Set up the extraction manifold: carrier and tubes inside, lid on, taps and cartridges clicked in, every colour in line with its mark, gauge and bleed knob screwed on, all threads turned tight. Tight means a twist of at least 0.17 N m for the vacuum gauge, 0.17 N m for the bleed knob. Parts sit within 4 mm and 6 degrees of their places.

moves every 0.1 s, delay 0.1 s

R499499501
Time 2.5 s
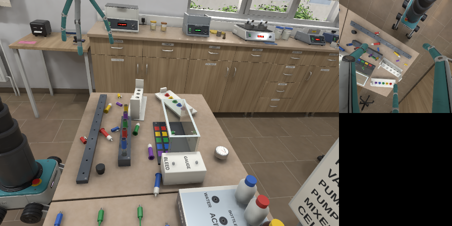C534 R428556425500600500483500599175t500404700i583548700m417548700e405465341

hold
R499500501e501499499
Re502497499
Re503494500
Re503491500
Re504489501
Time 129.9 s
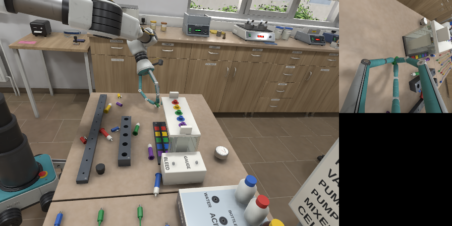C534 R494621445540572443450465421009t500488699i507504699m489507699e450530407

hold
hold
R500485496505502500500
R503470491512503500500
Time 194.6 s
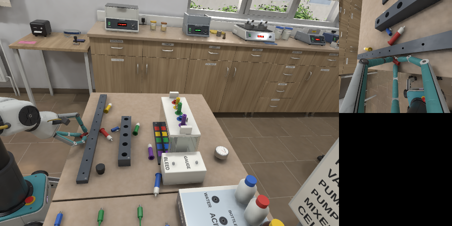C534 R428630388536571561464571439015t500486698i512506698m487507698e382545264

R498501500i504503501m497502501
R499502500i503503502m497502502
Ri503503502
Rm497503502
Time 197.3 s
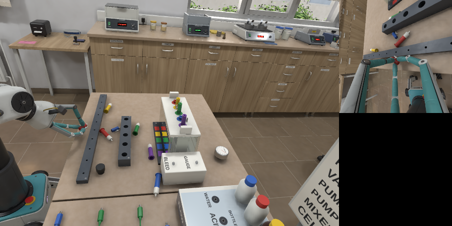C534 R428621388536571561464571439010t500490698i512505699m489504699e382542261

R500497501499499499500
R504487503496497495500
R510473505491494491500
R518455509484490484500i490498497
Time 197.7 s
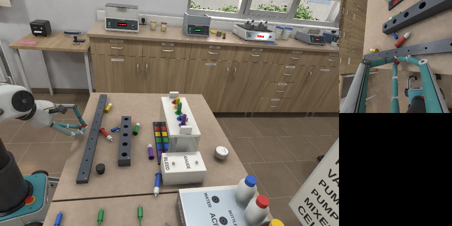C534 R429619388537571560467570437010t500490698i512505699m489504699e383541262

R524440511478486479500
R528430513473483477500
R531428513471482476500m509498498
R535432515470481478500
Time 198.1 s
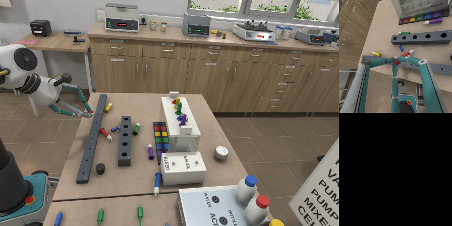C534 R438600391545576548494556417010t500490698i511505699m489504699e396544270

R538440516468481479500
R545451518467481481500
R552461520466480482500
R560473522466480484500
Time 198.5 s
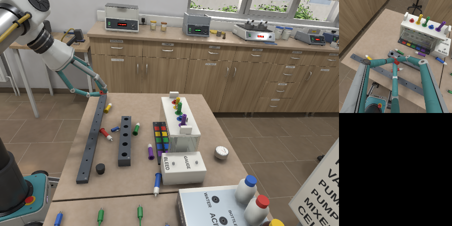C534 R453581395554578531524521405010t500490698i511505699m489504700e415547289

R566483524465480486500m509499497
R569493526465480488500e544475552
R571498526464480489500e544464550
R572504526464481491500m509498497e543454549
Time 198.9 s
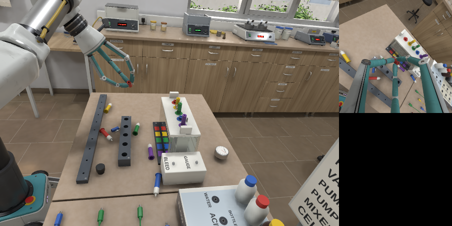C534 R475577401561578513546479414010t500490698i512505699m489505700e432540308

R571508525463481493500e539449550
R569514524463481495500e532453554
R565518522465482496500e524459555
R549520517473487498500e514475544
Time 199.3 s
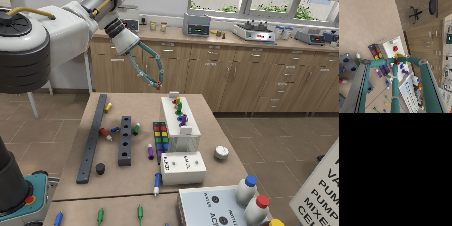C534 R497579407565576495558447438010t500490698i512505699m489505700e442527322

R531520510483491499500
R514517505
R505513502497498499500
R500507501
